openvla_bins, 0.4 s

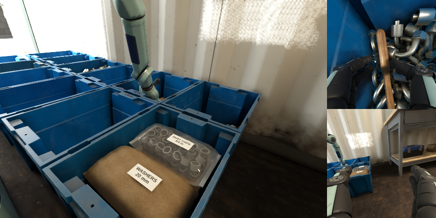R -164 177 -236, 72 -20 67, 65 53 -55, 152, tips 0 -92 177, 15 90 178, -15 90 178. L -62 -31 935, 11 45 89, 78 51 -35, 45, tips 0 35 176, 15 -33 179, -15 -32 178. Camera 567, 4 -88 -47

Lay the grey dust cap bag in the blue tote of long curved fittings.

128 128 128 128 128 128 255 128 128 128 128 128 128 128 128 128 133 79 88 111 145 135 129 128 137 128 128 118 127 128 116 127
